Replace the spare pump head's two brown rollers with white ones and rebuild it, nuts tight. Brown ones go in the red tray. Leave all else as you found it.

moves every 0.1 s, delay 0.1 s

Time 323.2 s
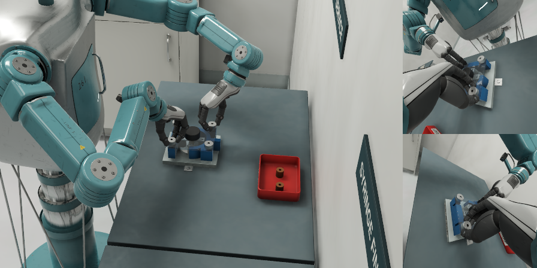C537 R484749567499600499582501557017t515531624i524563625m507563625e450709480 L513749586500600499586500551016t515469624i524437626m506438625e489692649

R501500500500544499500 L500500500501544500500
R501500500500529499500 L500500500501528500500
L500500500501512500500
R501501500499503500500
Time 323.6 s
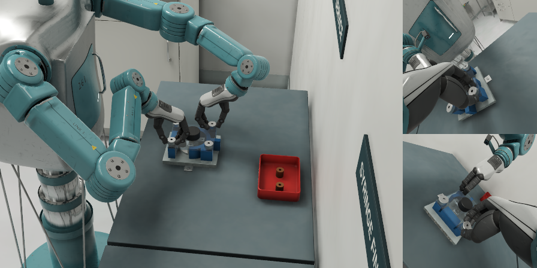C537 R484749567501600500600499506017t515531624i524562625m507563625e454718494 L513749586500600499600500500016t515469624i524437626m506437625e487689628

hold
hold
R501500500t502510498i499497499m499496499 Lt500491497i499506498m500503499
R501500500500497500500t500502500i500499500m500499500 L500500500500497500500t500498500i500501500m500501500
R501500500500484500500t500499500i500501500m500501500 L500500500500485500500t500501500i500499500m500499500
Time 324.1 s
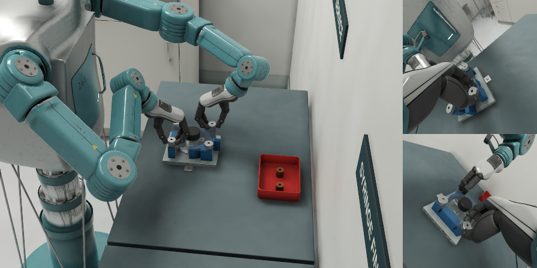C537 R484749567500600500600500506017t515530624i524562625m507563625e454719495 L513748586500600500600500499017t515469624i524437626m506437625e487689627

R501500500499470500500t500499500i500502500m501502500 L500500500500470500500t500501500i500498500m500499500
R500501500499456501500t500499500i500502500m500503500 L501501500500456500500t500501500i500498500m500498500e507504553
R500501499500446501500t500499500i500503500m500503500 L501501501500447500500t500502500i500498500m500497500
R500500499501445500500t500498499 L500500501500445500500t501503500i500497500
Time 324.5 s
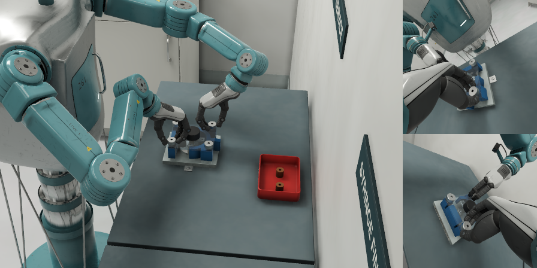C537 R484749567500600499590501544022t515528625i524564625m507565625e452713485 L513749586500600500593500538021t515471624i525434626m506436625e489691641

R500499500501447500500i500502500m500502500e503466482 L499499501500447500500t501502500e494501558
R501499500500449500500i500502500 L499499501499449500500m500499500
R502499499500451500500t500499500m500501500 L500500501499451500500t500501500i499499500m500499500
R501499500501453501500 L500501500499453500500
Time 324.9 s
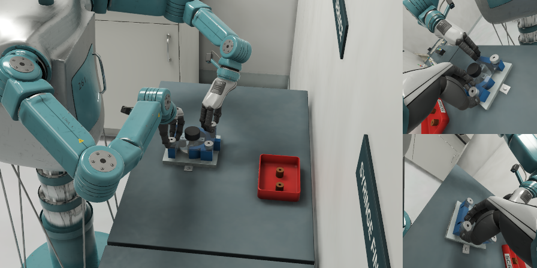C537 R484749567500600499533501594026t515526624i524567625m507567625e452700477 L513748586501600501539499592026t515473624i525431626m506433625e487691665

R501499500501456501500m500501500 L500500500499456500500i499500499e495483523
R500500501501459500500 L499499500499460501500t500501500m500499500e496491515
R500500501500459500500 L498500500500460501500e493514510
R500500500499457500500 L499501499500457500500e491537503
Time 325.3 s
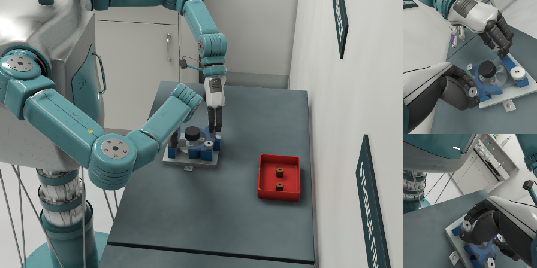C537 R484749567500600500469500595028t515525624i524568625m507568625e459698484 L513748586500600501477499597027t515474624i523431625m506432625e484687676

R500500500500455499500 L502500500499454499500e491541495
R500501500500457500500 L502499500499455499500
R500500500500461500500 L501499500500460499500
R500500500500475500500e511492521 L501500500500474500500
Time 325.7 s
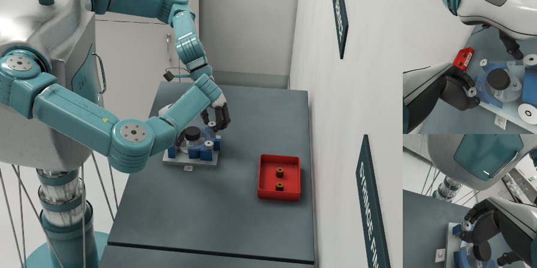C537 R484749567500600500419500559028t515525624i524568625m507569625e467698498 L512748586500600500424500564028t515474624i523431625m506431625e481701674

R501500500500490499500 L501500500500489500500
hold
hold
hold
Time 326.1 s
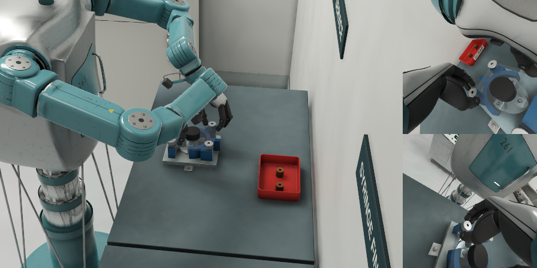C537 R484749567500600500408500539028t515525624i524568625m507569625e470696503 L513748586500600500411500545028t515474624i523431625m506431625e481703671

Rt500503500i500496500m500496500 L500500500500501500500t500497500i500503500m500504500
R500500500499501500500t500509500i500491500m500490500 L500500499500502500500t500491500i500509500m500510500
R500500500499503500500t501501500i500499500m500499500 L500500500501503500500t500499500i500499500m500501500
R500500500500506500500t501505499i499498499m499499499 L500500500500506500500t501494499i500500499m500500499
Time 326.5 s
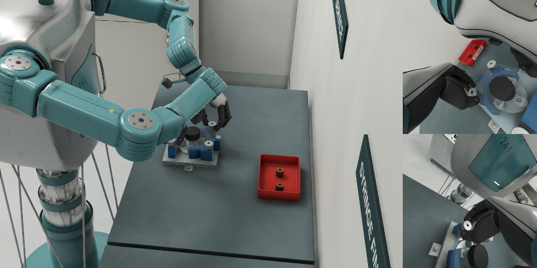C537 R484748567500600499408500540019t515529624i524564626m507564626e470696503 L512748586500600500411500547020t515472625i524436625m506437626e481703671

R500500500501517500500t501511496i499496498m499497497 L501501500500517500500t501489496i500501499m500502497
R500500500500530500500t501512497m500495498 L501501500500529500500t501485495i499505498m500505497
R500500500500540500500t501507498i499497499m500497499 L501500500500539500500i499504499e500482515
R500500500500545500500t501508498i499495499m500496499 L501500499500546501500t500486496i499504499m500506499e506466511
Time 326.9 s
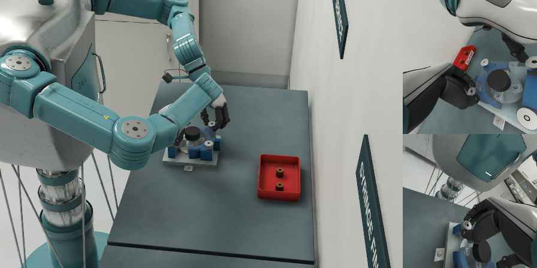C537 R484749567501600499425501566018t515531623i524564625m506564624e467697497 L512749586500600501430499571018t517469623i523436624m506437624e481701674

R500500500501545500500 L501499499499546500500e510462501
R500500500501542500500t501509498 L502499500499543500500
R500500500501541500500t501510498i499495499m500496499e483495476 L502499499499541500500t499486496
R500500500501542500500t501512497i499494499m500495499 L502500499499542501500e507504479
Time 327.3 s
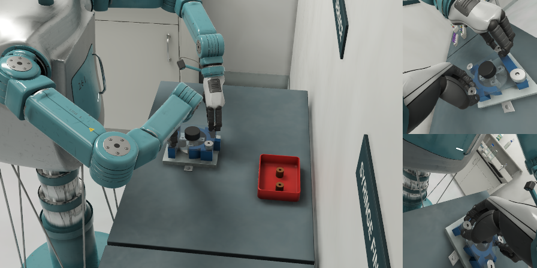C537 R484749567501600499480501598018t515531624i524564625m506563624e459697483 L512749586500600501486499599017t517469623i523436624m506437625e483689676

R500500500501544501500t502514496i499493498m500494498e484503484 L502500499499544500500
R500500500501546501500 L501499498500547500500
R500500501500547500500t502516495i499492497m500493497 L501500498500548500500
R501500501500548500500 L501500498500549500500
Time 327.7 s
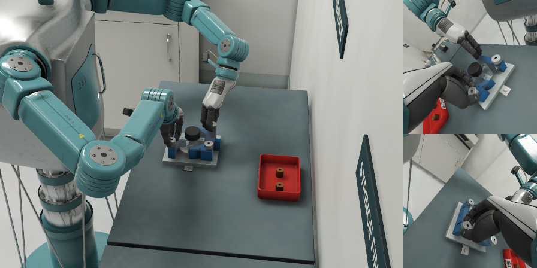C537 R484749567500600499543501590017t515531624i524563625m506563625e453698476 L513749586500600501549499587017t517469623i523436624m506437625e487692665

R501500501500552500500 L501500498500552500500
R501500500500555500500 L501500498500555500500t497488496i500506499m500506497e500491433
R501500500500551499500 L500500498500551501500
R501500500500543499500 L500499499500542500500
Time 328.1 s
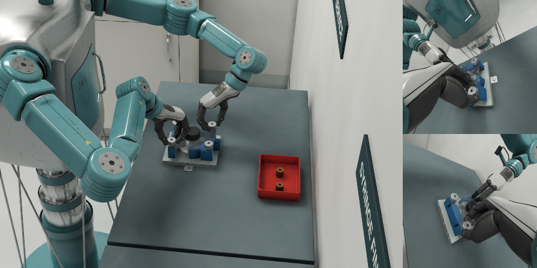C537 R484749567499600500593501537017t514531624i524562625m507563624e454707483 L513749586500600500595500530017t517468623i524435625m506436625e489691641

R501500500500527500500 L499499499501526500500
R501499500499511500500 L499499499501511500500
hold
hold
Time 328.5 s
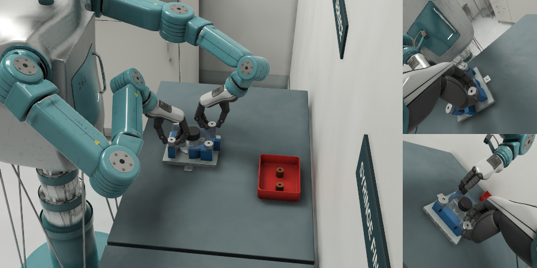C537 R484749567500600500600500506017t514531624i524562625m507563624e457714493 L513749586500600500600500499017t516468623i524436625m506436624e487689627

R501500500t504514496i498494498m499494498 L500500499t499490497i499504499m500506498
R501500500500497500500t501506499i499498500m500498500 L500500499500497500500t499496499i500502499m500502499
R501500500500485500500t500499500i500501500m500501500 L500500499500485500500t500501500i500499500m500499500
R501500500499470500500 L500500499500470500500t500501500i500499500m500499500
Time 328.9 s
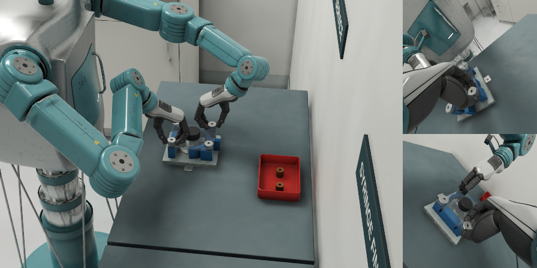C537 R484749567500600500599500510018t514530624i524563625m506563625e457714493 L513749586500600500600500503018t516469624i524436625m506436625e487689627

R501501499499456501500t500499500i501502500m500502500 L500500500500456500500t500501500i500498500m500498500e508504555
R500501499499447501500t499499500i500503500m500503500 L500500501500447500500t500501500
R500500499500446500500e492468472 L500500501500446500500
R500499499501449500500i500501500e500465483 L500499501499449500500
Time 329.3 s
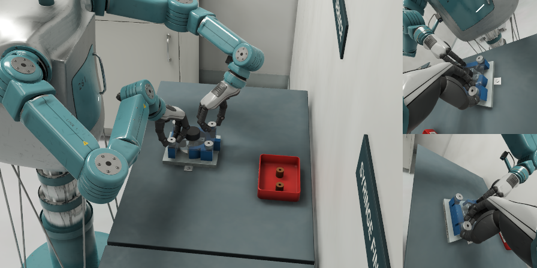C537 R484749567500600499573501569023t514528624i524565625m506566625e453706480 L513749586500600501577499564022t516471624i524434625m507434625e489691647

R501500499501452501500 L500500500499452500500
R502500499500454501500t500499500 L499501500499454500500
R502500500500455500500t501498500i500501500m500501500 L499500500499455500500e492488535
R501500500501457500500i500502500 L499499500499457500500
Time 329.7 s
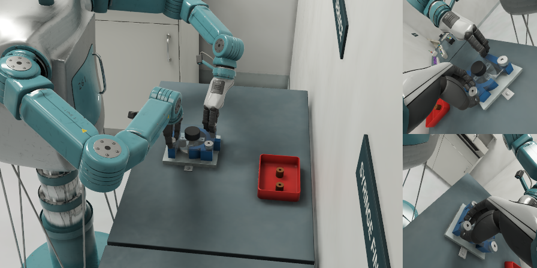C537 R484749567500600499512501599024t514527624i524566625m506567625e455694477 L513749586500600501518499598023t515472624i524434625m507433625e486691668

R500500500500459500500 L499499500499460501500e496489516
R499500500500460500500 L499500499500461501500t501499499e494508511
R500500501500458500500 L499501499500458500500e491530506
R500500501500455500500 L500500500500454500500e491541498
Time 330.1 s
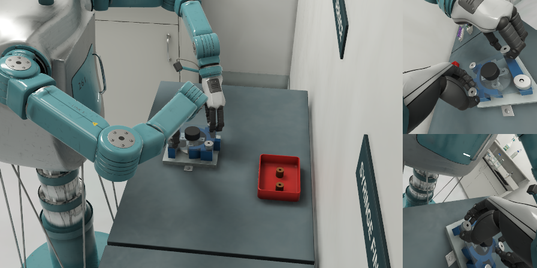C537 R484749567500600500453500588027t515526624i524568625m507568625e461694485 L512749586500600501461499592024t515472623i524434625m507433625e483688676

R500500500500455500500 L502499500499454500500
R500500500499459500500 L502500500500458499500t501499500
R500500500499471500500 L501500500500469499500
R500500500500486500500 L501500500500484500500t501498500
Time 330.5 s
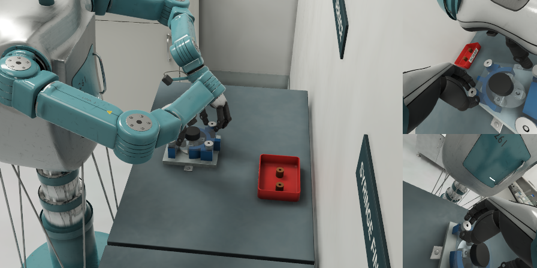C537 R484748567500600500411500545027t515526624i524568625m507568625e469695500 L512749586500600500415500552024t516472623i524434625m507433625e481701673

L501500500
L500500500501500500500t500498500
Lt500497500
Rt500503500i499499500m500498500 Lt499502501i500501501m500501501
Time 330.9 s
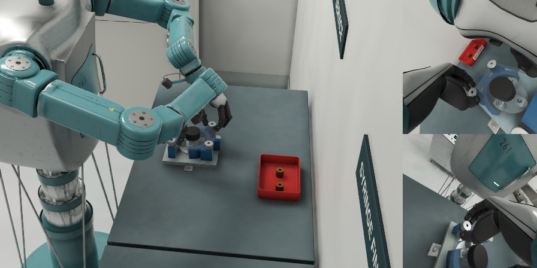C537 R484748567500600500408500539027t515526624i524568625m507568625e470695503 L512748586500600500411500545024t516472624i524434625m507433625e482703671

Rt500505500i499493500m500493500 L501501500t499503501i500506501m500504501
R500501499499501500500t500505500i500491500 L501501500500501500500i500504500
R500501500499503500500t500504500i500496500 L500501500500503500500i499506500m500505500
R501500500500506499500i499500500m500499500 L500500500500506500500t500498500i499502500m500501500
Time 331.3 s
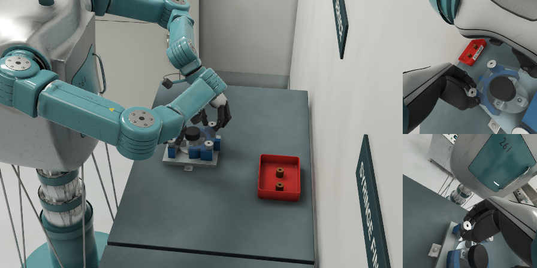C537 R484749567500600499408500540019t515529625i524563626m507563625e470695503 L513749586500600500411500546022t516475625i524438625m507437626e482702671

R501500499500517499500t501509498i499498499m500497499 L500500500500517500500t500492498i499504499m500503498
R500501499500529500500t502515495i499494498m499494497e489501475 L500501500501529500500t501486496i499506497m500505497
R500501500500538500500t502516494i499492497m499492496 L500500500500538500500t501483495i499508497m499507497
R500500500501542500500t502516495i499491497m499490496 L500500500500543501500e502479510
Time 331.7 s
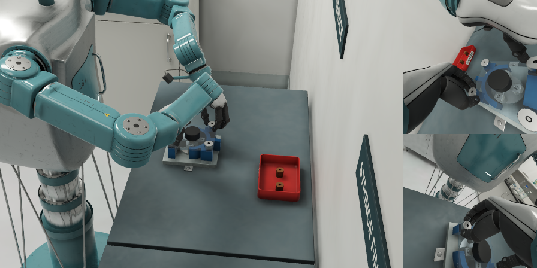C537 R484749567500600499425501566017t515531624i524563625m506563625e468695497 L513749586500600501430499571018t516471624i524439625m507439625e481700674

R500500500501544500500m500491497 L500500500500544501500i499509498
R500500500501544500500 L501500501500543500500
R500500500500543500500 L501500501499543500500i498509497
R500500500500543500500 L501500500500543500500
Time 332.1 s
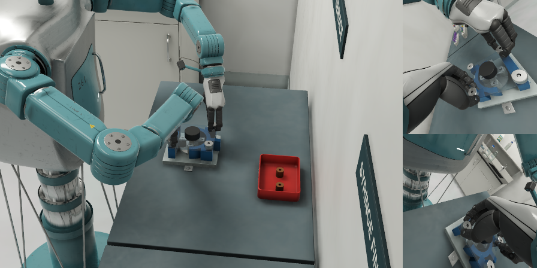C537 R484749567501600499479501598017t515531624i524563625m506562625e460695483 L513749586500600501485499599017t516471624i525439626m506439625e482694676

R500500500501544500500 L501500500500544500500
R500500500501544500500 L501500500500545500500
R500500500501546501500 L501500500500547500500
R500500500501548501500 L501500500500549500500
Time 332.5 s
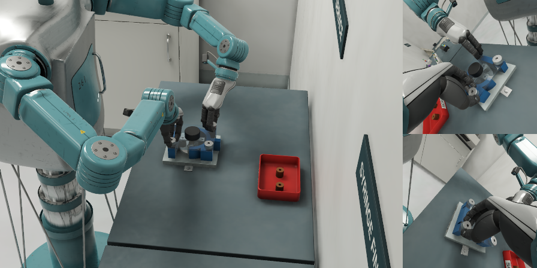C537 R484749567500600499541501591017t515531624i524563625m506562625e454695476 L513749586500600500547500588017t517471624i524438625m506439625e485696665

R500500500500552500500 L501500500501552500500t499486496e507488441
R501500501500555500500 L501500500501555499500
R501500501500552500500 L501500500501551499500
R501500500500544499500 L501500500501543500500
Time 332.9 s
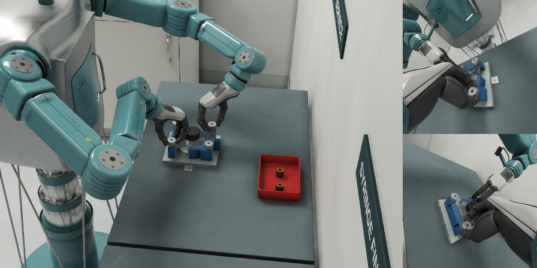C537 R484749567500600500592500538017t514531624i524562625m506562625e455705482 L513749586500600499595500531016t517470624i524438626m506439625e488693642

R501500500499528499500 L501499499501528500500
R501500500499512500500 L501499499501513500500
Lt498487496i498512496
hold
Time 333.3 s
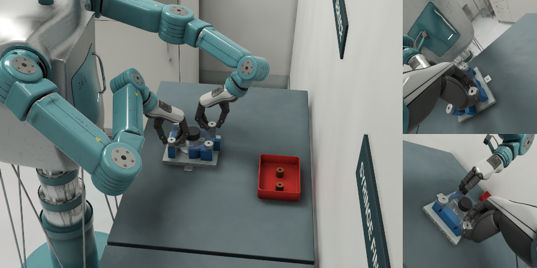C537 R484749567501600500600499506017t514531624i524562625m506562625e458712493 L513749586499600499600501498016t517470624i524438626m506439625e486691627

L501500500501500499500
hold
Rt503517495
Rt502511497i499495499m500495498 Lt499492498i498508498m500505498
Rt500503500i500499500m500499500 L501500499501499499500t500498500i500502500m500501500
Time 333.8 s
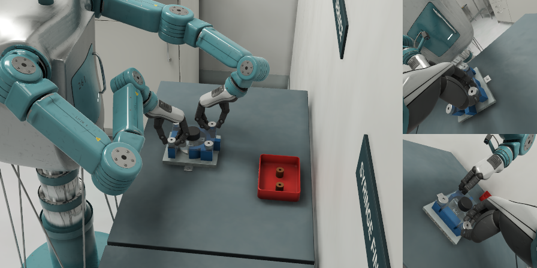C537 R484749567500600500600500506017t515531624i524562625m506562625e458712493 L513749586499600499600501498016t516470624i524438626m506438625e486691627

R501500500500495500500t500499500i500501500m500501500 L501500499501495499500t500501500i500499500m500499500
R501500500500482500500t500499500i500501500m500502500 L501500499501482499500t500501500i500499500m500499500e505500519
R500500500500467500500t500499500i500502500m500502500 L501500500501467500500t500502500i500499500m500498500
R500501499500453501500t500499500i500503500m500503500 L500500501501454500500t500503500i499499500m500498500
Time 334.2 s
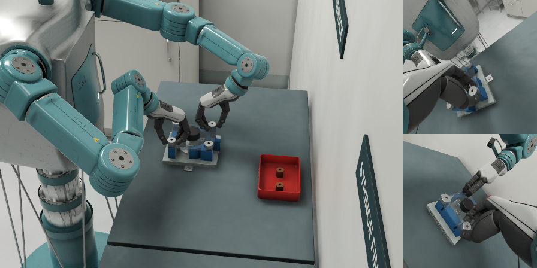C537 R484749567500600499597500523021t515528625i524563625m506564625e457710490 L513749586500600500599500516020t516471624i525435626m506436625e487691630

R500501499500446501500t500498499m500503500 L500500501500446500500i499498499m500497500e503510565
R500500499500448500500e494467475 L500500501500447500500t500501500
R499499500500451500500i500502500m500502500 L499500502500451501500m500499500
R500499499501454500500t500499500 L498500501500453501500i500499500m500499500
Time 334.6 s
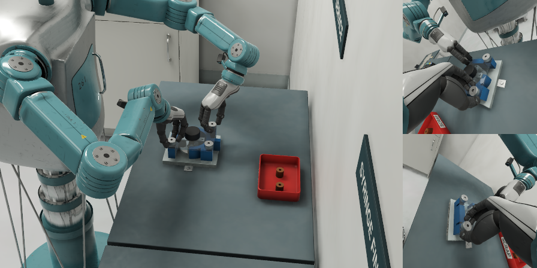C537 R484749567500600498556501583026t515526624i524566625m506567625e453699477 L513749586501600501563499578025t516473624i524433625m506433625e488694654

R501499499501456501500 L499500500500455500500t500501500m500499500e491496541
R502500500501457501500i499501500 L499500500499457500500i500499500
R501500501500457500500 L499500500499458500500m501499500
R500500501500457500500 L499500500499458500500t499501501e494496519
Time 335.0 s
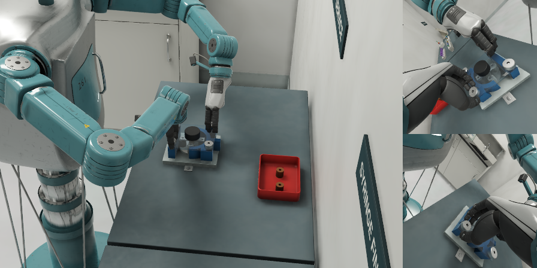C537 R485749567500600499495501600028t515525624i524568625m506568625e457692479 L513749586500600501502499600027t516474624i524432625m506432626e484693671

R499500500500457500500 L498500499500457500500e492515511
R500500500500454500500 L499500499500454500500e488538502
R500500500500451500500 L501500500500451500500e488542492
R500500501500454500500 L502499501499453500500
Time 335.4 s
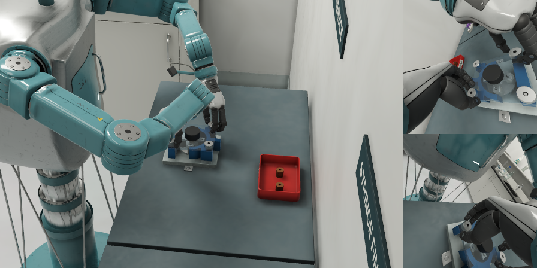C537 R484749567500600500435500576028t515525624i523568625m506568625e464693490 L512749586500600501442499581028t515475625i524431625m507432626e481699676

R500500500500461500500 L502499500499460499500
R500500500499476500500 L501500500500475499500
hold
L500501500501498500500
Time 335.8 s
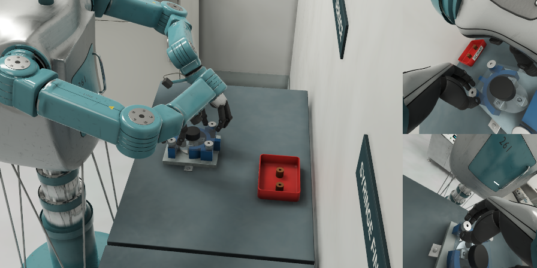C537 R484749567500600500408500539028t515525624i523568625m506568625e470693503 L513749586500600500411500546028t515475625i524431625m507432626e479708670

R500500500500500499500
hold
hold
R501500500500501500500t501504500i500496500m500495500 L500500500500501500500t500494500i500505500m500506500
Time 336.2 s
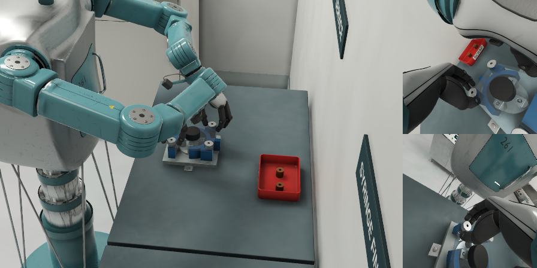C537 R484749567500600500408501539028t515525624i523568625m506568625e470693503 L513749586500600500411500545028t515475625i524431625m507432626e479708670

Rt501510500i500491500 L500500500500502500500
R500501500500503500500i500493500m500495500 L500500500500503500500t500494500i500505500m500506500
R500501500500506500500t500503500i500501500m500499500 L500500500500505500500t500499500i500506500m500505500
R500501499500517500500t500504499i499498499m500497499 L501500500500517500500t500497499i500503500m500502499
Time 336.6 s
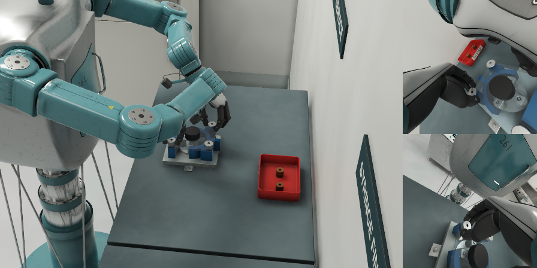C537 R484749567500600500409501542019t515530625i524564626m507564626e470693503 L512749586500600500412500548020t515472625i524437626m507437626e479708670

R500501499500529500500t501510496i499494498m500494497e489500474 L500501500500530501500t501490497i499502499m500504498
R500500499500540500500t502514496i499491498m499492497 L500501500500540501500t501483495i499504498m499506497e502482517
R500500500501547500500t503515495i499491497 L500500500500547500500t501480494i499506498m499508497e508466512
R500500500501548500500 L500500500499547500500t500482495e512459504
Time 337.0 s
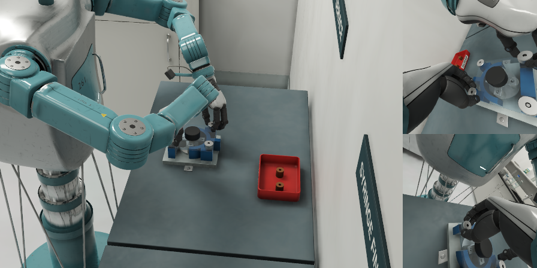C537 R484749567500600499437501578017t515531624i524563625m506563625e466693493 L512749586499600501444499583017t516470625i524438625m506438625e479703675

R500500499501544500500m500493497 L501500500499544500500t500482494i499507497m500508496
R500500500501542500500 L502499500499542500500
R500500500501542500500 L502499500500542500500i498507498
R500500500501542501500 L501499499500542500500m500508497
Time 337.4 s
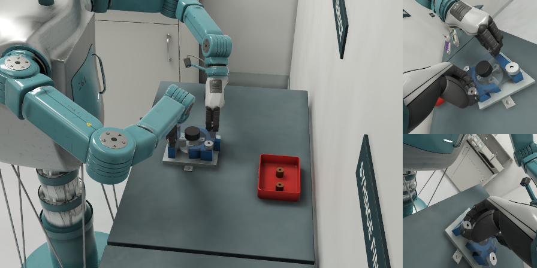C537 R484749567501600499498501600017t515531624i524563625m506563625e458692480 L513749586500600500504500600016t516469624i524438625m506438625e483693674

R500500500500543501500e489509491 L501499499500543500500
R499500500500544500500 L501500499500545501500
R500500500501546500500 L501500499500547500500
R500500501501550500500 L501500499500551500500t498484495i499509497e506491442
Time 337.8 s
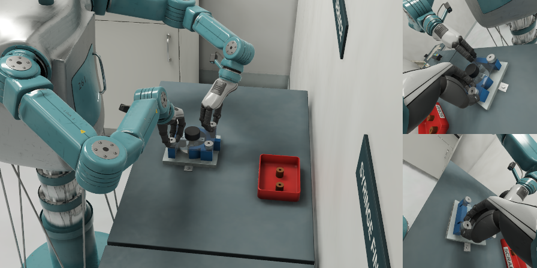C537 R484749567500600499557501582017t515531624i524563625m506563625e454695476 L513749586500600500563500578017t517469624i524437626m506438625e487695660

R501500501500555500500 L501500499501555500500
R501499501500552500500 L500499499501551500500
R501499500500544500500e516520536 L500499499501543500500
R501499500500528499500 L500499499501528499500
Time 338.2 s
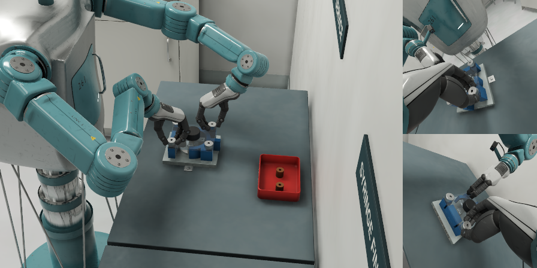C537 R484749567500600500597500523017t515531624i524563625m506563625e457706486 L513749586499600499599501516016t516469624i524437625m507437625e488692636

R501499500499512499500 L500499499501512499500
hold
hold
Rt502510497i499495499m500496498 Lt498490497i499506498m500506497
